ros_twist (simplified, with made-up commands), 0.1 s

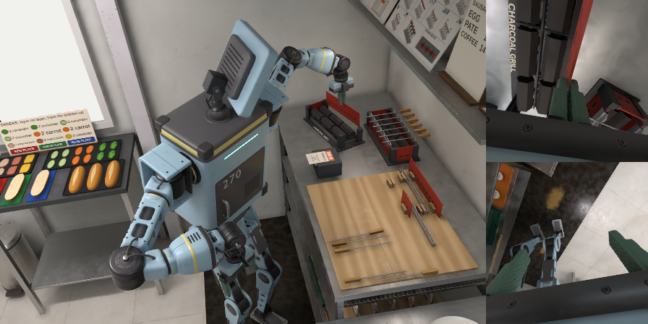R 298 -269 134, 0 0 -100, 0 -100 0, 110. L -12 828 147, 7 -2 -100, 43 90 1, 3. Base. Camera 1040 -863 1337, -58 54 -61, 74 66 -12

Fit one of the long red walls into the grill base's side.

right_twist: {linear: {x: 0.000, y: 0.000, z: 0.000}, angular: {x: 0.00, y: 0.00, z: 0.00}}
right_gripper: {position: 0.110}
left_twist: {linear: {x: 0.001, y: 0.000, z: 0.000}, angular: {x: 0.03, y: 0.07, z: 0.00}}
left_gripper: {position: 0.000}
cmd_vel: {linear: {x: 0.000, y: 0.000}, angular: {z: 0.00}}
